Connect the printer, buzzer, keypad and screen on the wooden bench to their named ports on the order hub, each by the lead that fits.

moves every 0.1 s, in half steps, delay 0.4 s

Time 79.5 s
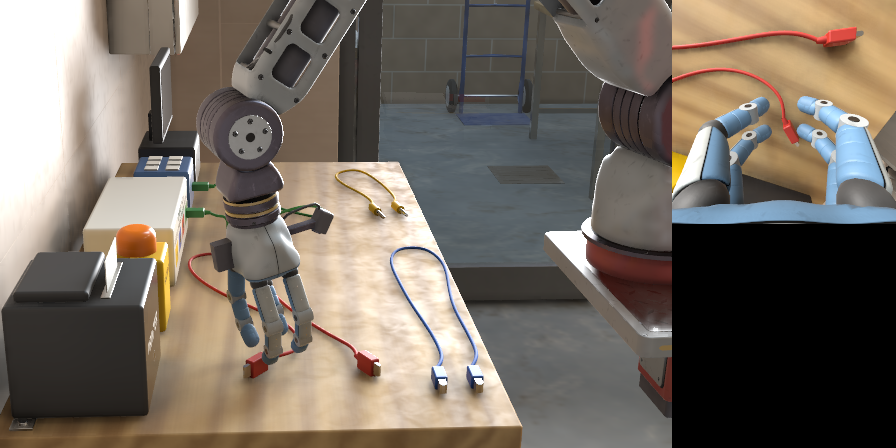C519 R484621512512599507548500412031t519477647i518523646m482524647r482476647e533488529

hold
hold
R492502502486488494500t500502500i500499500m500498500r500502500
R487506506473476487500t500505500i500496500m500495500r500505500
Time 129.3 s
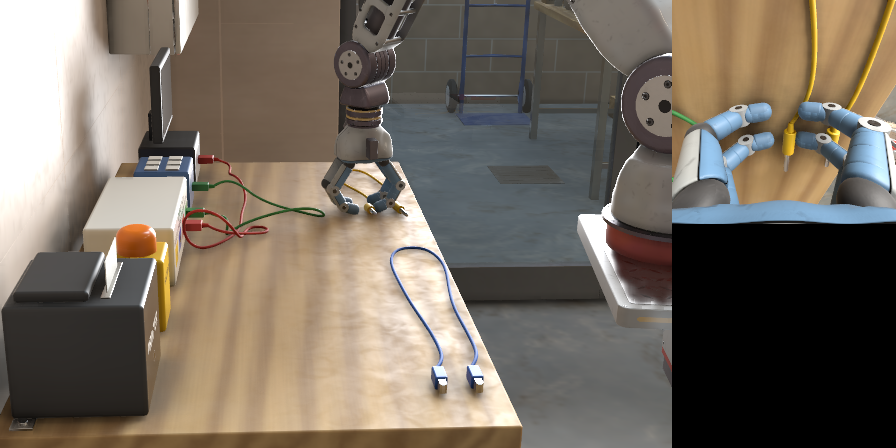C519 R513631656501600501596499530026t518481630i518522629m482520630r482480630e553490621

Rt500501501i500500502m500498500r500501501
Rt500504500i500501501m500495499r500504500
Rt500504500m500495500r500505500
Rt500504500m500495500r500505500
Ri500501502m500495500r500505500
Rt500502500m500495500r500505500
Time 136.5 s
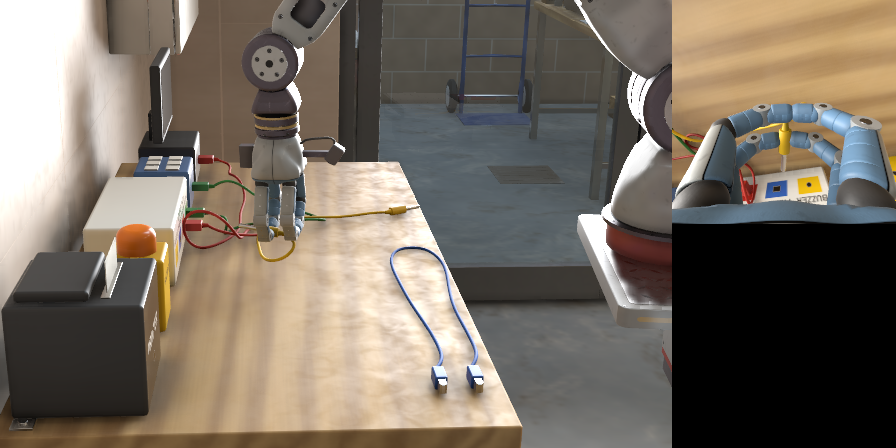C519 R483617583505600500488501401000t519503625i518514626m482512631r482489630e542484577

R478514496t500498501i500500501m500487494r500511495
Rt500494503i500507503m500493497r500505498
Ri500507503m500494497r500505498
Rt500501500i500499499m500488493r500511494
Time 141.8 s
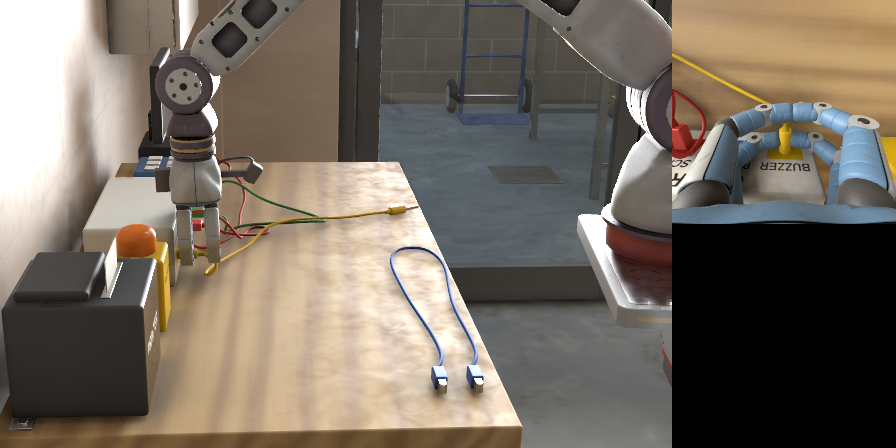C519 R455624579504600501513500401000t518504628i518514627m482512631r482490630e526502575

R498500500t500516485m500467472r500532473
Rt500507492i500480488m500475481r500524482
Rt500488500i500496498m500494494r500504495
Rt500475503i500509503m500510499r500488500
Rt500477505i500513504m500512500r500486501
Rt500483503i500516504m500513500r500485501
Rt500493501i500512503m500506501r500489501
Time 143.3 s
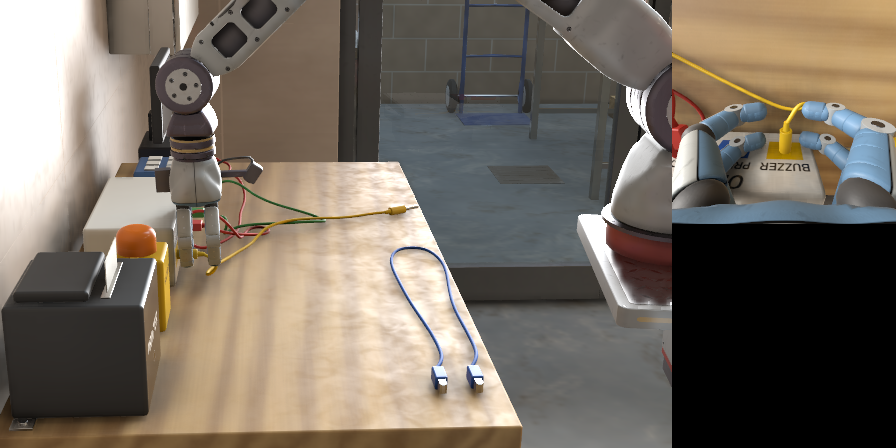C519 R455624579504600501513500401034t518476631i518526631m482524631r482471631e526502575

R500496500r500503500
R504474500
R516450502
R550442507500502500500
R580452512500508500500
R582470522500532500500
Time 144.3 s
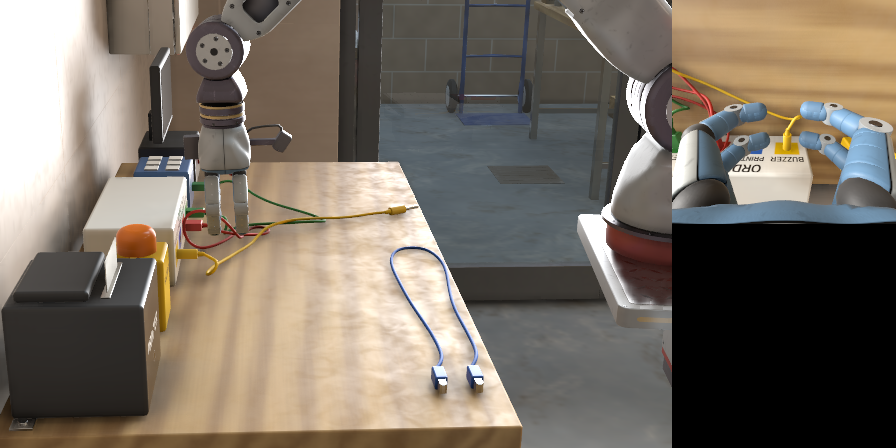C519 R467612580503600501508501400032t518476631i518524631m482524630r482476630e535490576

R535500537500574500500
R531502535500576498500
R529502535500576500500
R527500537500576500500
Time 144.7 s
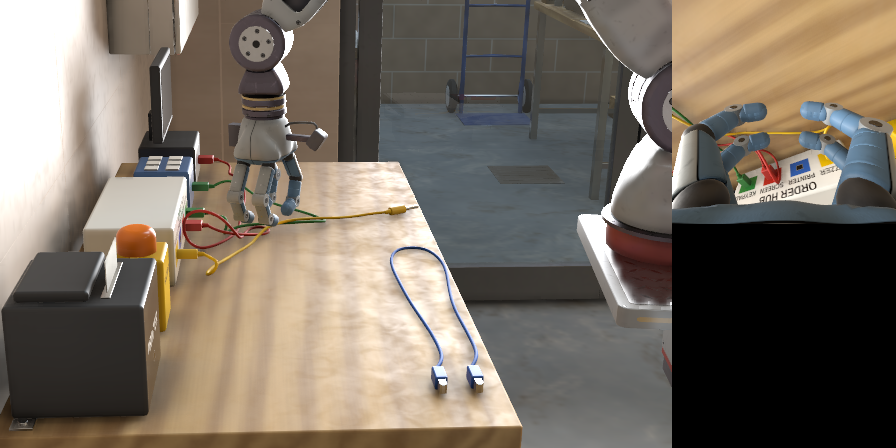C519 R478612588503600499457500410032t518476631i518524631m482524630r482476630e543483580

R525500535500578500500
R523502538500578500500
R521500540500576500500
R521502542500576500500
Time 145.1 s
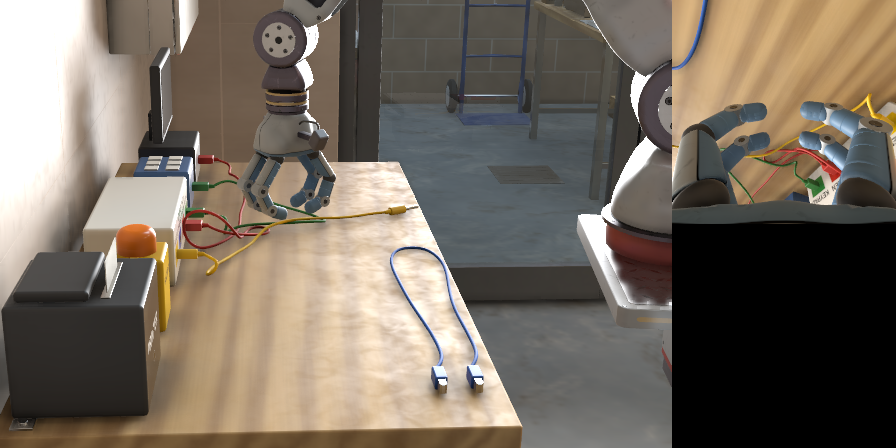C519 R485612595502600498420500441032t518476631i518524631m482524630r482476630e547480584

R521502542502578498500
R519502544502578498500
R519502546500578500500
R521502546500576500500
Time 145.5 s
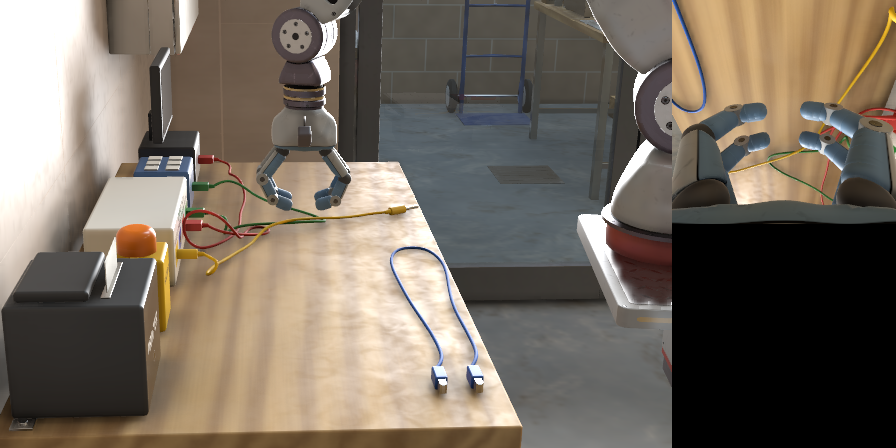C519 R490612604500600497400500501032t518476631i518524631m482524630r482476630e550479588

R523500548500576500500
R523500550502578500500
R525502551502578498500
R525504551500576498500
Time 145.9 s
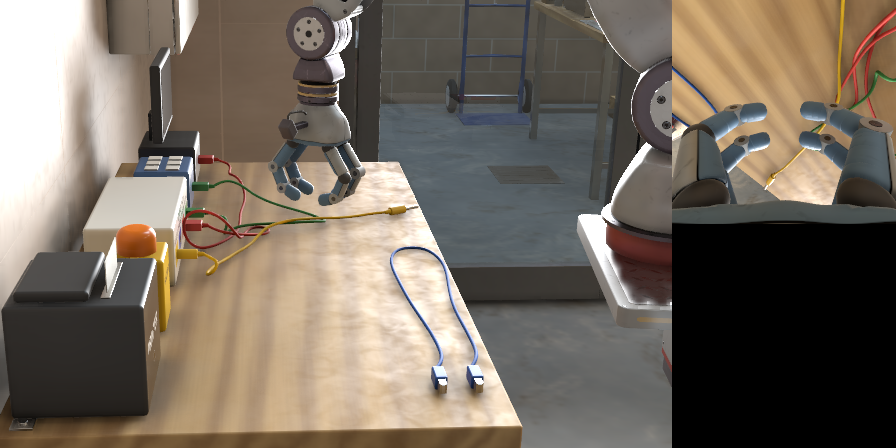C519 R494613613499600498417500556032t518476631i518524631m482524630r482476630e553478593

R527502553500576500500
R531502553500578500500
R533502555500578498500
R535504555500576498500
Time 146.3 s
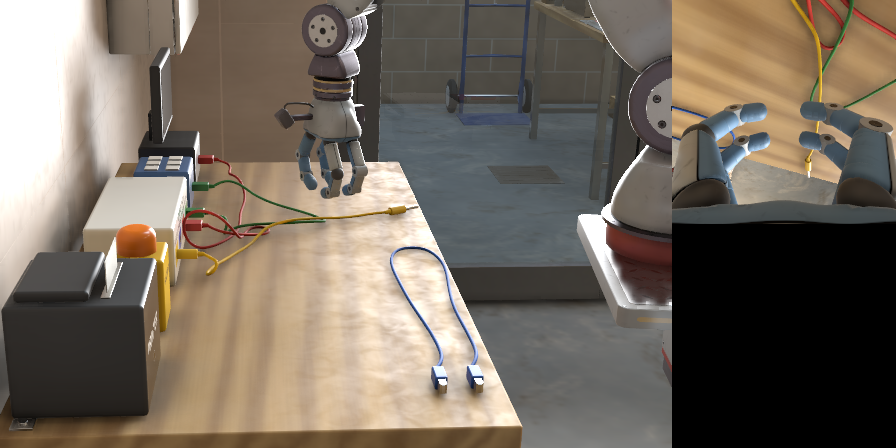C519 R500613624499600499460500592032t518476631i518524631m482524630r482476630e555478598

R537504555500576498500
R539504557500576498500
R541504559502576500500
R547506561502574500500
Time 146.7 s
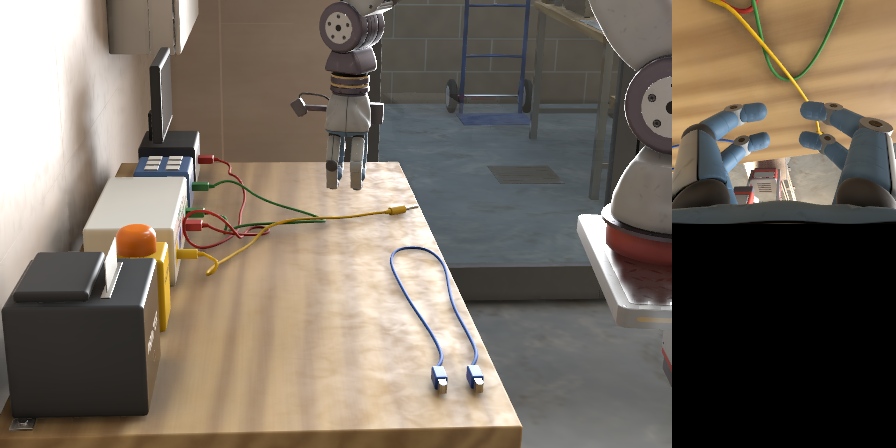C519 R506614636499600499517501599032t518476631i518524631m482524630r482476630e558478604

R549508561500572498500
R547514557498568498500
R543518551500560500500
R529526533500540500500
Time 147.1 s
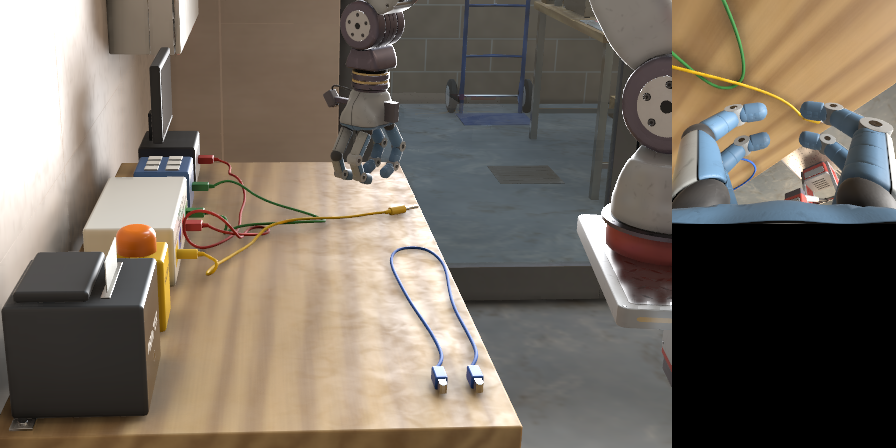C519 R515614648499600500567501574032t518476631i518524631m482524630r482476630e562478610

R512532512500522498500
R502524502
R500508500502502500500
hold
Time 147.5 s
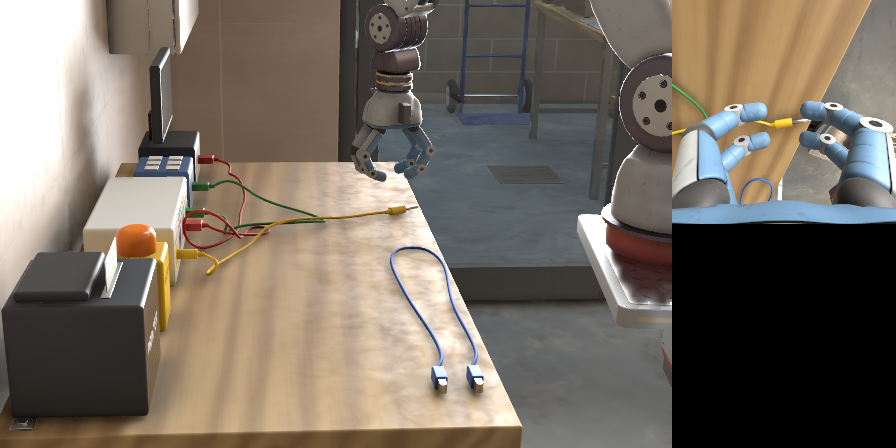C519 R525618660499600500593501536032t518476631i518524631m482524630r482476630e566480618

hold
hold
hold
R498500500
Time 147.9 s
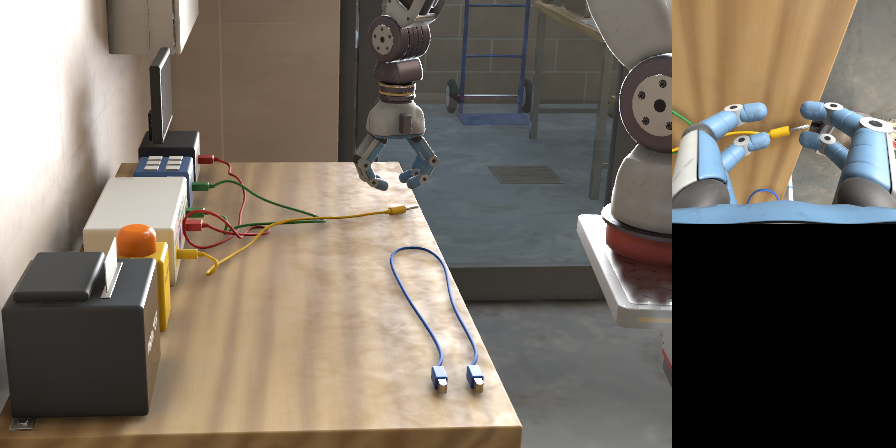C519 R526622661500600500596500530032t518476631i518524631m482524630r482476630e565482621

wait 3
R498500496500486500500
R496500492500468500500
R492500490500452500500
R492500488500442500500
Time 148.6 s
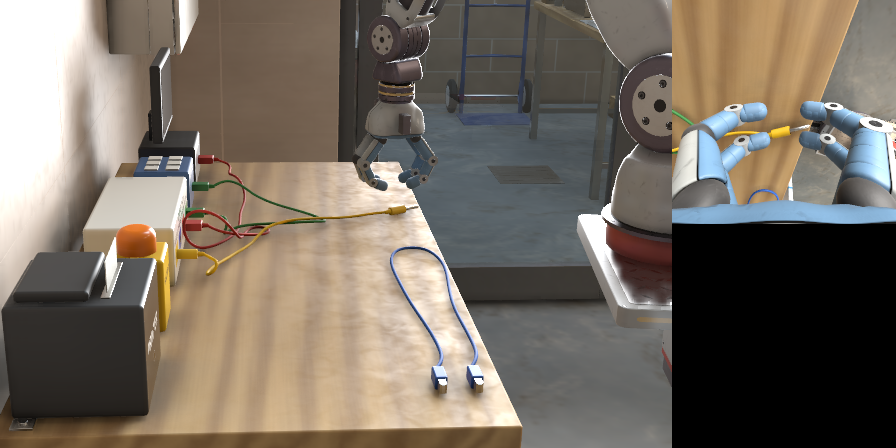C519 R525622660500600500595500530032t518476631i518524631m482524630r482476630e564482621

R492500488500438500500
R492500486500438500500
R492500486500438500500
R494498486500436500500
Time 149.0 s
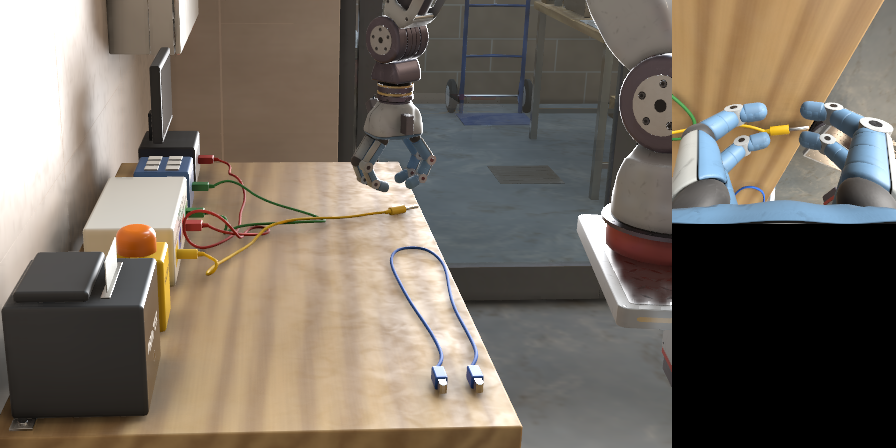C519 R525622659500600500587500549032t518476631i518524631m482524630r482476630e564482620

R496498486500436500500
R496500486500438500500
R496500486500438500500
R498500484500436500500
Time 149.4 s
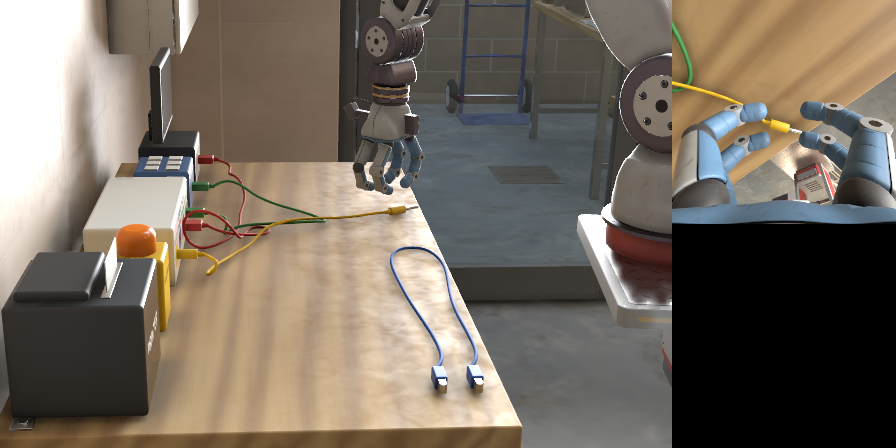C519 R523622657500600500561500579032t518476631i518524631m482524630r482476630e563482618

R500500484500436500500
R502500484500438500500
R502500484500442500500
R502500486500448500500
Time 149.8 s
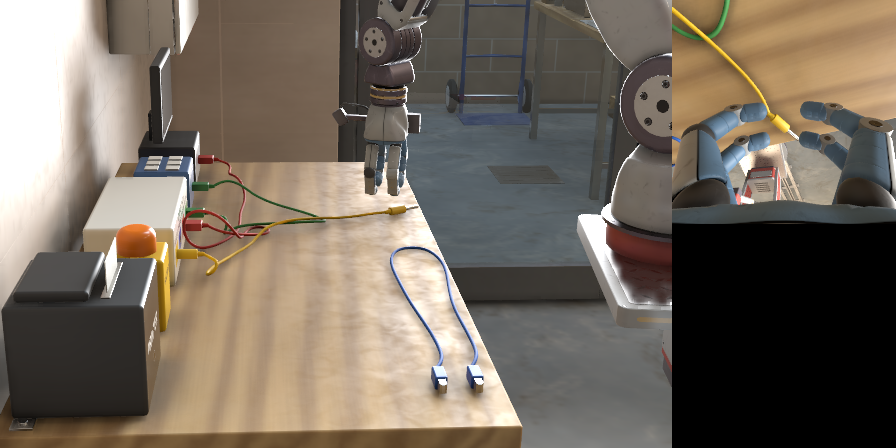C519 R522622653500600500513500599032t518476631i518524631m482524630r482476630e562481617

R502502490500458500500
R502500492500470500500
hold
R500500498500496500500
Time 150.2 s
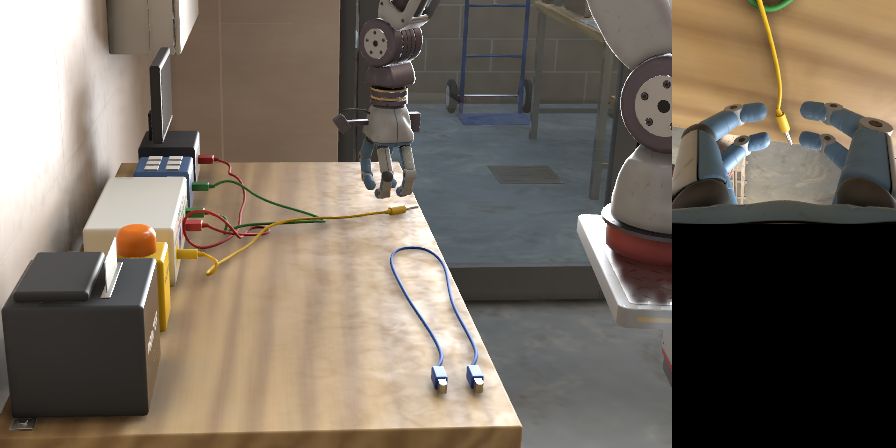C519 R522621650500600500467500594032t518476631i518524631m482524630r482476630e562480615

hold
hold
R500508502t500501500i500498499m500498500r500501500
R500516502t500504500i500496499m500496500r500504500
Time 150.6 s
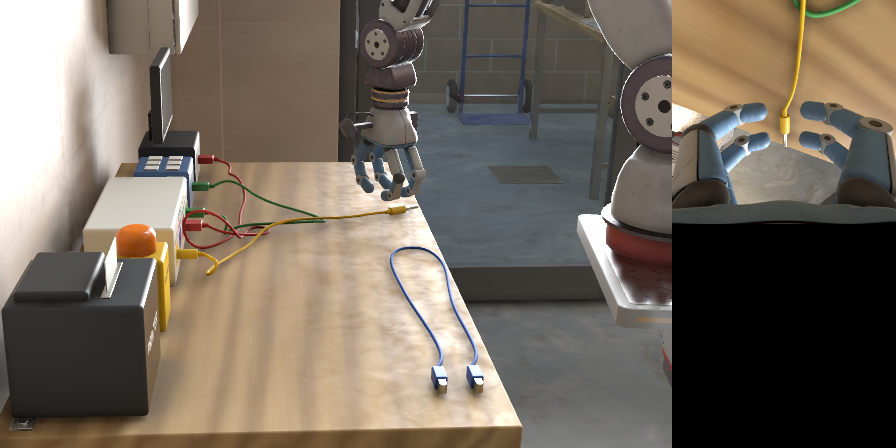C519 R522622648500600500447500585032t518476631i518524631m482524630r482476630e562480614

R498520500498502500500t500505498i500491496m500491497r500509497
R498518500t500500501i500499500m500499500r500501500
R500524502500502500500t500499500i500500501m500499500r500500501
R500528500t500507497i500489496m500489495r500511495
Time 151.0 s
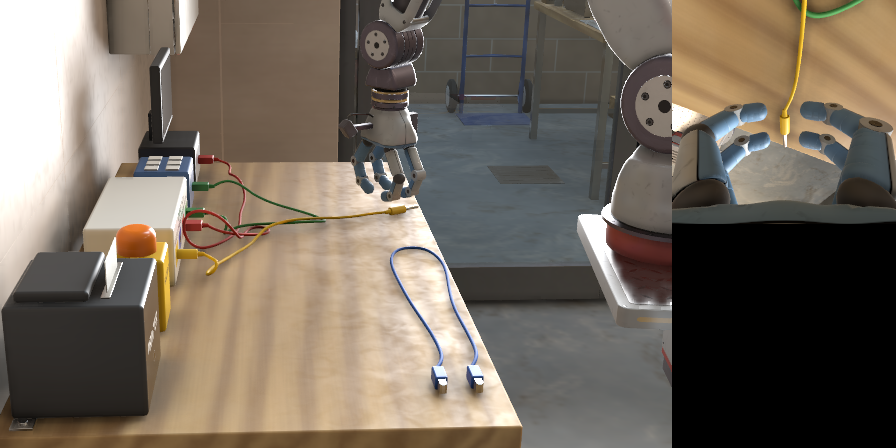C519 R522622648500600500446500584032t518476631i518524631m482524630r482476630e562480614

R500528500t500501500i500500501m500500501r500500501
R500522500t500500501m500503502
hold
hold
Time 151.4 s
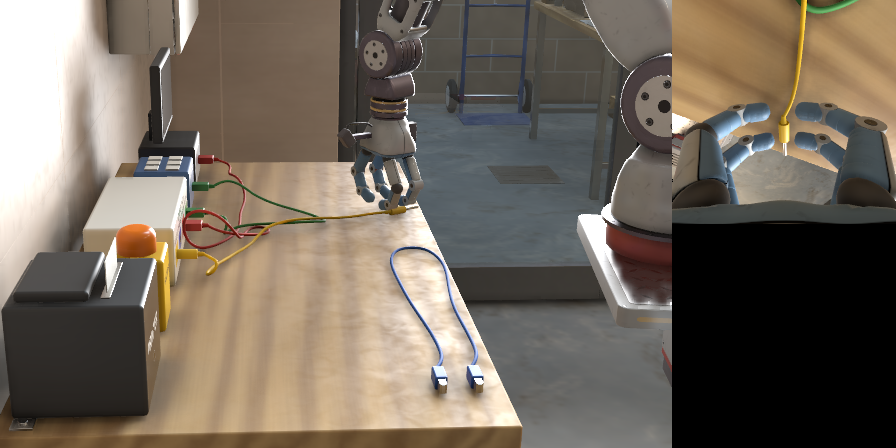C519 R522626648500600499447500585024t518479630i518519629m482519629r482481629e560483617

Ri500504502
Ri500505503
R500502500
R500504500i500506504
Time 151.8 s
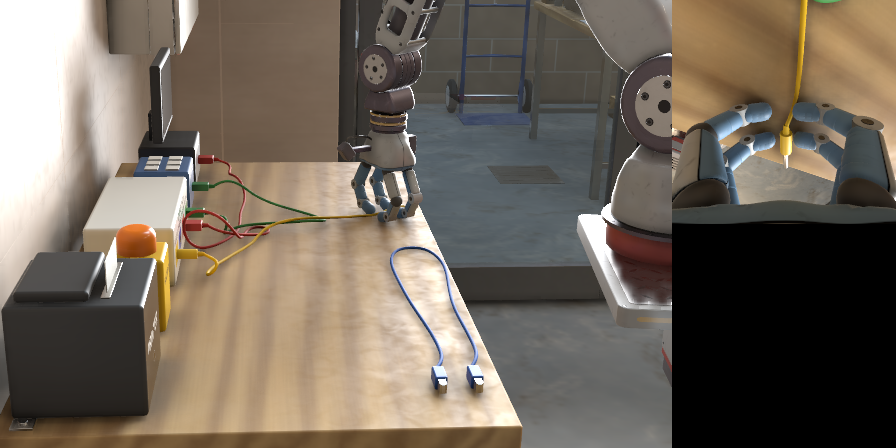C519 R522631648500600500447500585020t518480630i518517628m482519630r482481630e557485618

Rt500502500i500502503m500498500r500502500
Rt500506500i500498502m500495500r500505500
Rt500505500i500497502m500495500
Rt500504500i500497502m500495500r500505500
Rt500503500i500500502m500495500r500505500
Rt500503500i500502502m500495500r500505500
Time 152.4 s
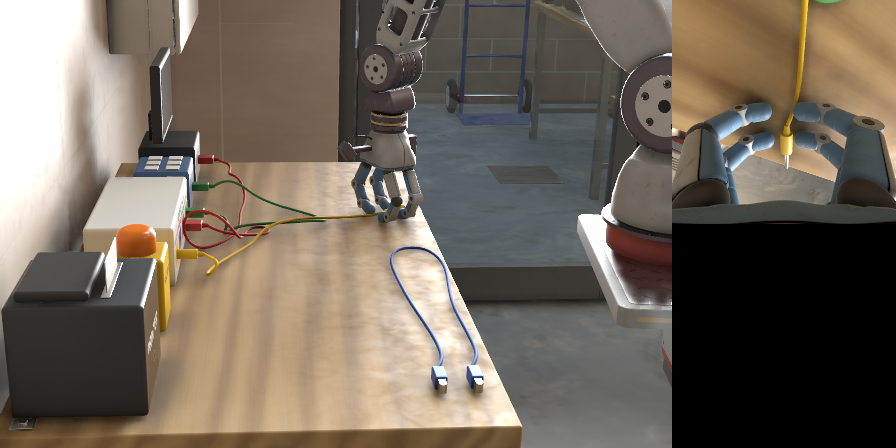C519 R522631648500600500447500585019t518481631i518517629m482519631r482481631e557485618

Rt500503500m500500499r500500499
Rt500504500m500500499r500500499
Rt500504500
Rt500504500
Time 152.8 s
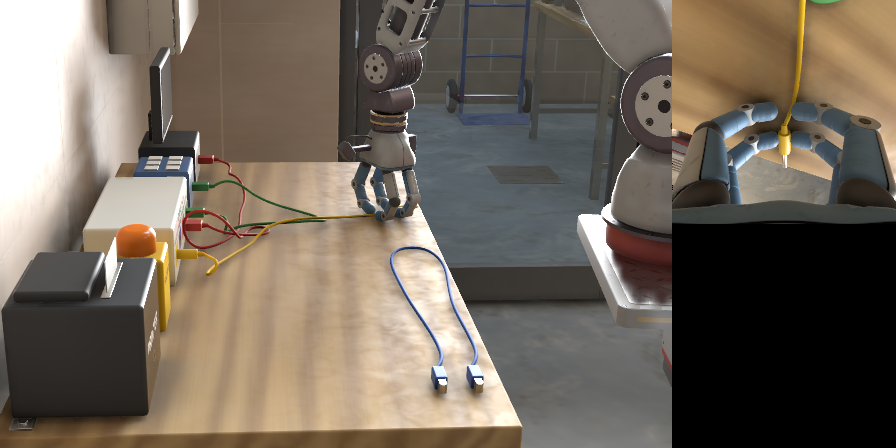C519 R522631649499600500448500585013t518487631i518515629m482514631r482486631e557485619

Rt500503500
Rt500503500
Rt500503500
Rt500503500
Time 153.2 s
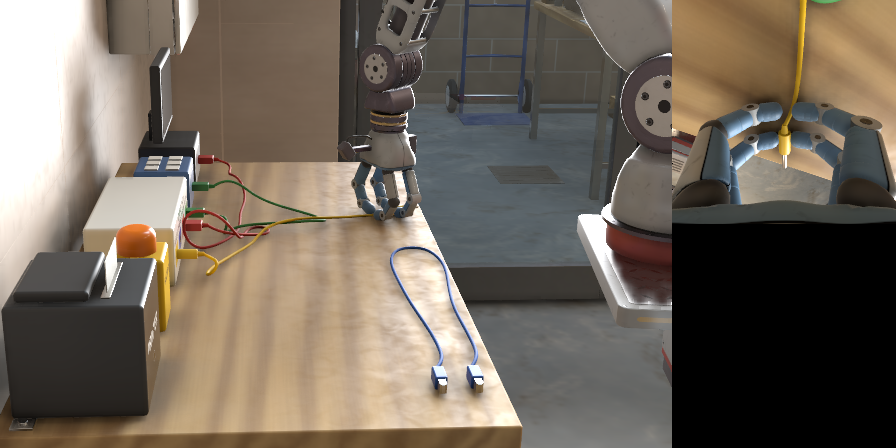C519 R522631648499600500448500585009t518491631i518516629m482514631r482486631e557485618

Rt500503500
Rt500503500
Rt500500498i500498500m500496498r500504498
Rt500507494i500487495m500485492r500515492
R502502498t500514488i500476486m500474482r500525482
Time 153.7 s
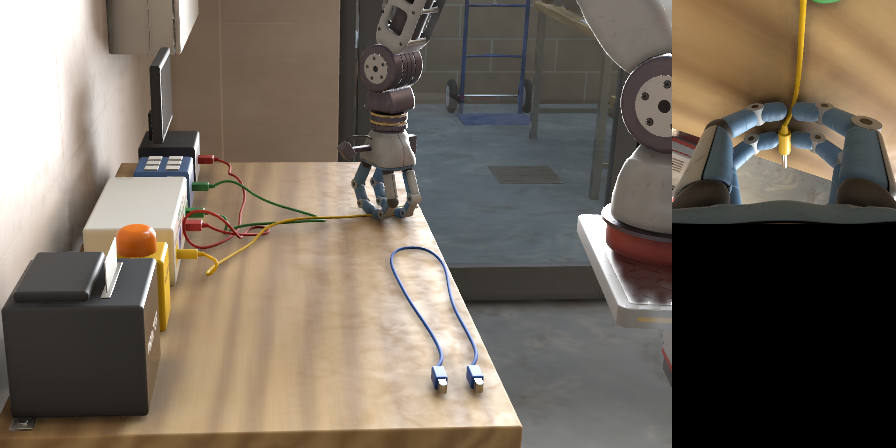C519 R522631648499600500448500585004t518496631i518516629m482514631r482486631e557485618

R502490498t500518484i500472478m500469474r500531474
R500474498i500471478
R500462500t500518483r500531475
R500458500i500471477m500470476
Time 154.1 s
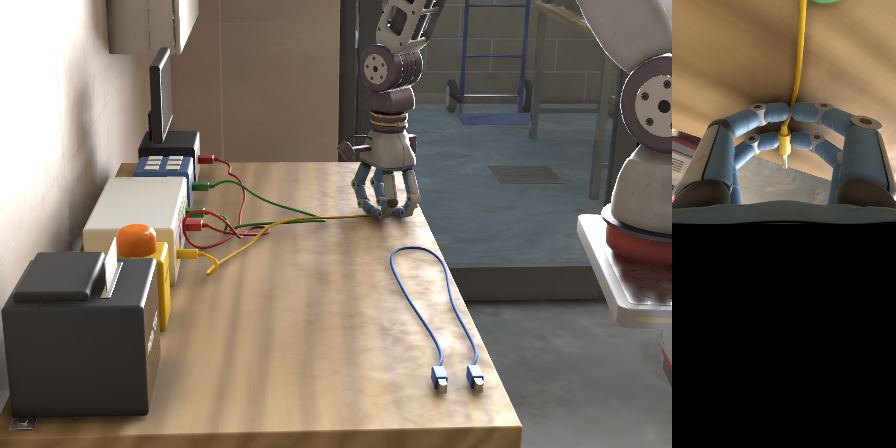C519 R522631648500600500448500585000t518499628i518513628m482513630r482488630e557486619

R500472500t500519483
hold
Rm500469476
Ri500470476r500531475
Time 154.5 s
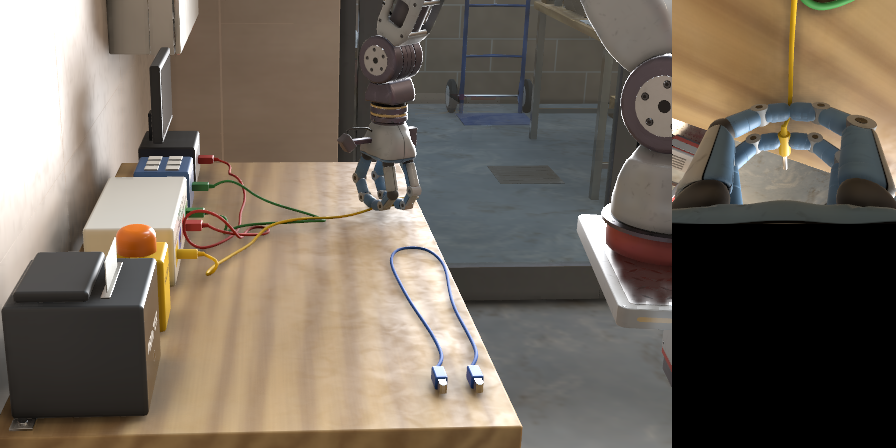C519 R522627648500600500447500585000t518500629i518512629m482511628r482489629e560483616

R500500500t500519482
R496486490500496500500r500532475
R490470476500488500500i500470475
R481464452500476500500
R475468431500464500500t500520481m500468475
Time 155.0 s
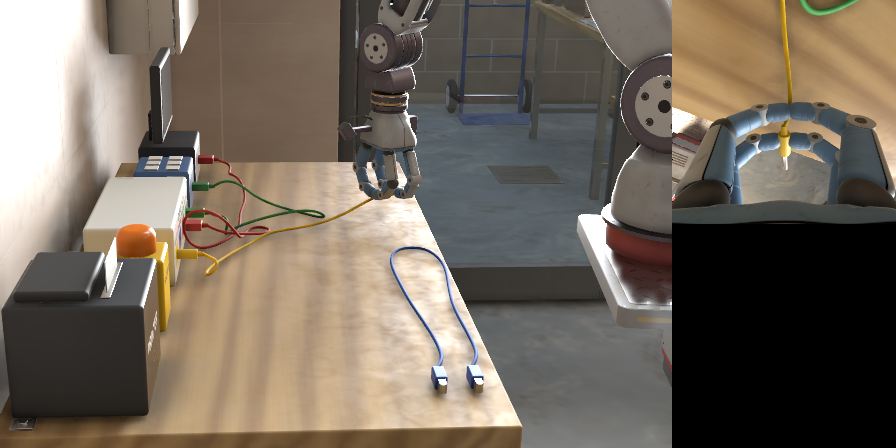C519 R522623648500600500447500585000t518500630i518513629m482511629r482489629e561481615

R474478417500456500500
R474488415498452500500
R474494417498448500500r500532474
R478496418498448500500
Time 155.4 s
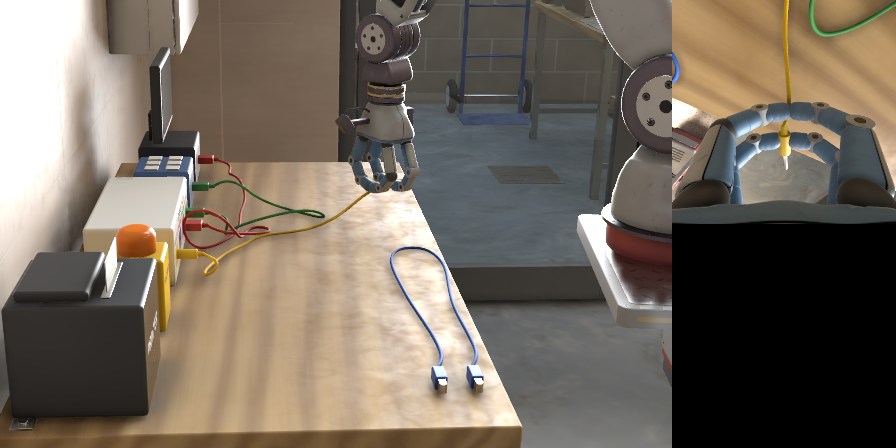C519 R520618643500600500440500580000t518500630i518512630m482511629r482489629e563477610

R480496420500448500500
R480498424500446500500
R480500426498446500500
R483500428498446500500
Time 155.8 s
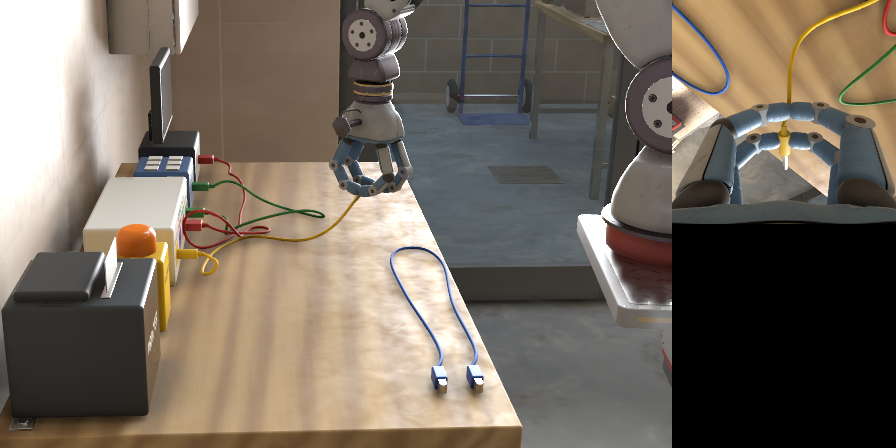C519 R514615625500600500416500554000t518500630i518512630m482511629r482489630e562474599

R483500430498444500500
R483500432498444500500
R483500434498446500500
R483500434498446500500
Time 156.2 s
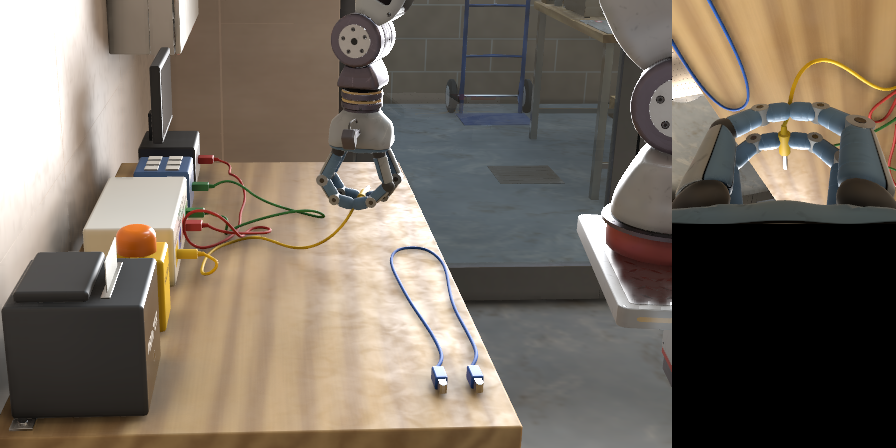C519 R510614609501600500401501517000t518500630i518512630m482511629r482489629e560473591

R483502434498444500500
R481502434500444500500
R481502436500444500500
R479502436498446500500
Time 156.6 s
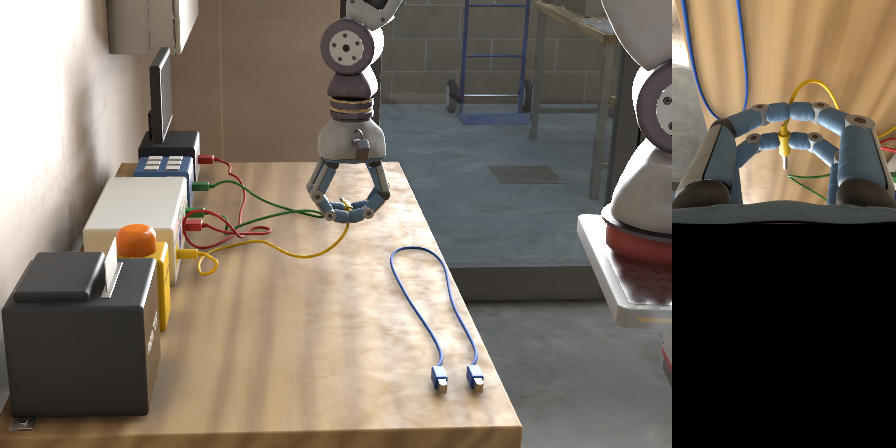C519 R506614594501600499403501476000t518500630i518512630m482511629r482489629e558473583

R477502436498446500500
R477504436498446500500
R475504437500446500500
R471504435500448500500
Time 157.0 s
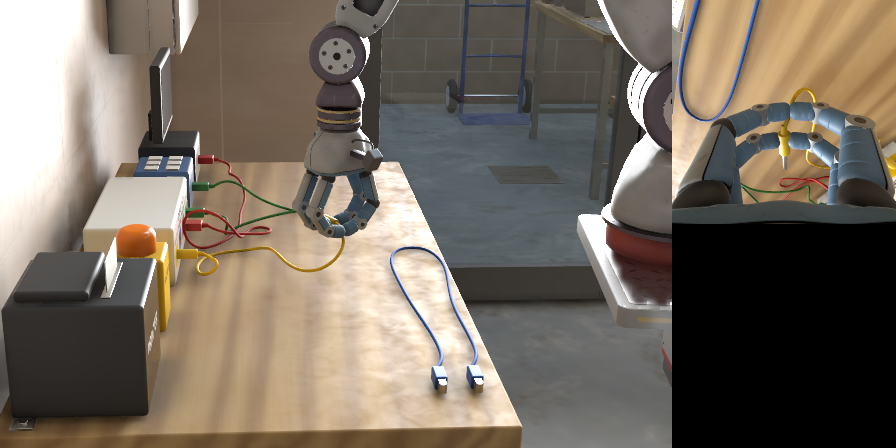C519 R502615580502600500421501439000t518500630i518512630m482511629r482489629e555474576

R467506433498448500500
R463508433498450498500
R457510433500452500500
R451516435500454500500
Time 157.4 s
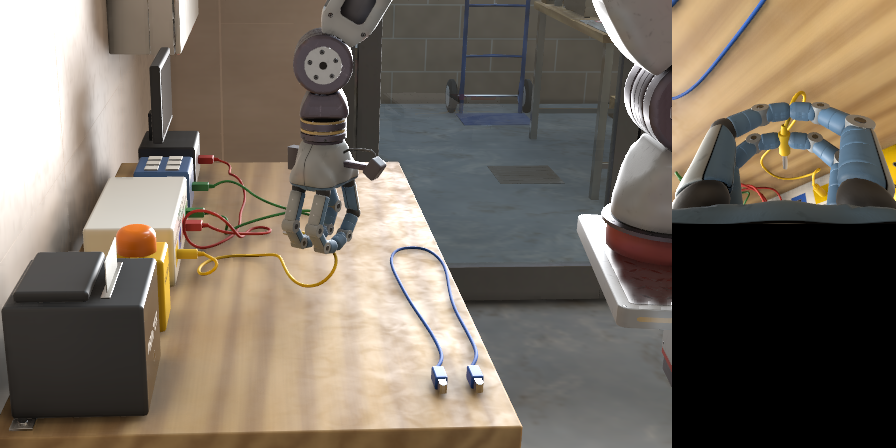C519 R497615566502600500452501413000t518500630i518512630m482511629r482489629e552476569

R441522447498464500500
R433530463498476500500
R440530479
R454524487500496500500
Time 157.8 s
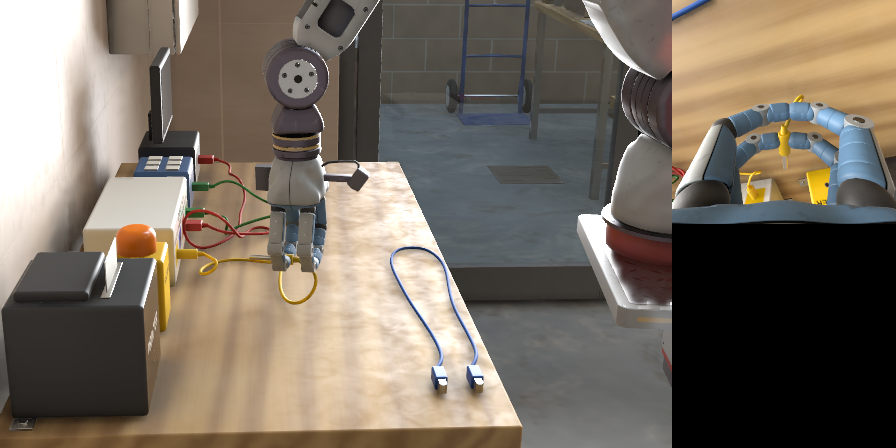C519 R489617552503600500487501401000t518501630i518511629m482511629r482489629e546481561

R472514493
R488506496
hold
hold
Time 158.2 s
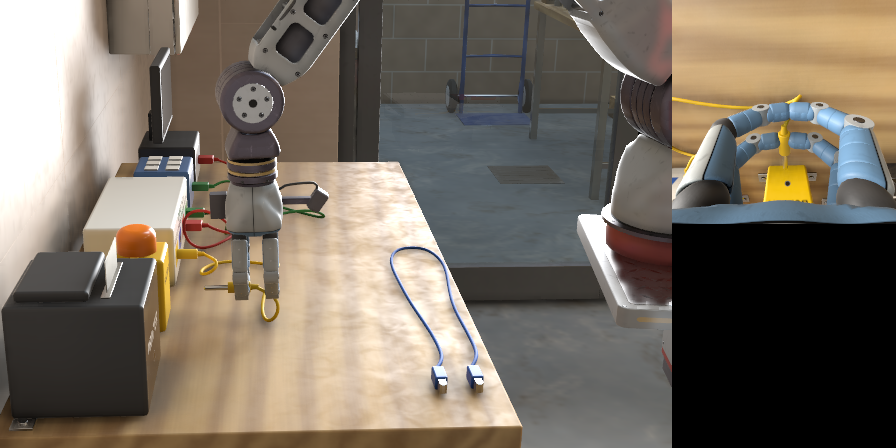C519 R477622544503600500507500400000t518501630i518511629m482511629r482489629e537490556

hold
R492500502500500502500
R482500502
R478498500500502502500
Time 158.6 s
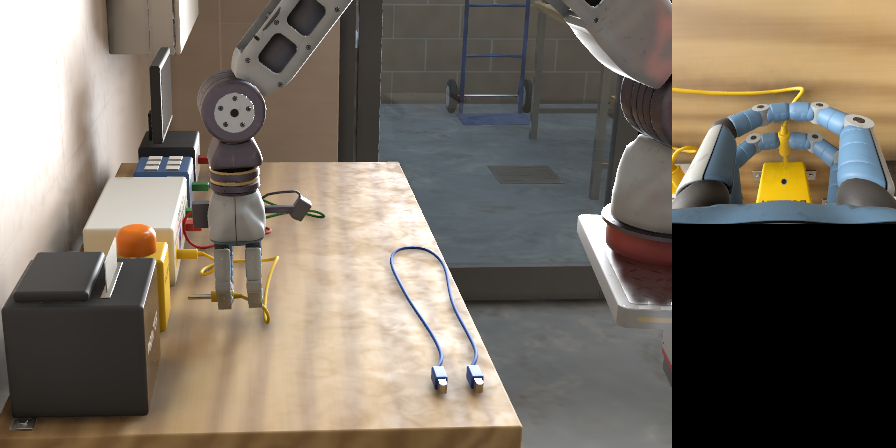C519 R472624542503600500507500400000t518501630i518511629m482511629r482489629e534493555

R480498500500502502500
R482500500
R486502498
R488500498
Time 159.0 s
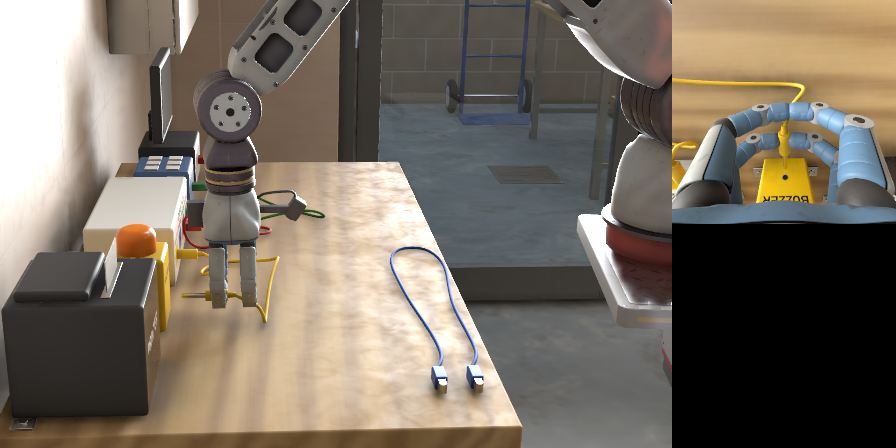C519 R470624543502600500507500400000t518501630i518511629m482511629r482489629e534494556

R488498498
R490500500
R490500500
R488500500
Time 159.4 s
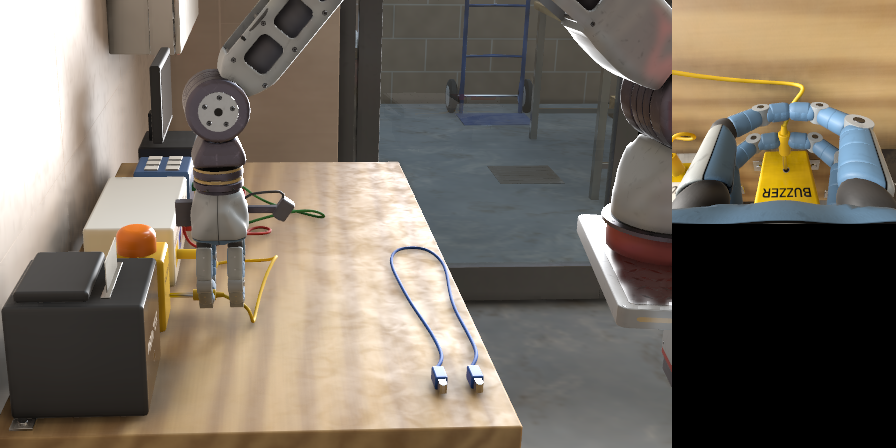C519 R466624542502600500506500400000t518501630i518511629m482511629r482489629e532496556

R486500498
hold
hold
hold
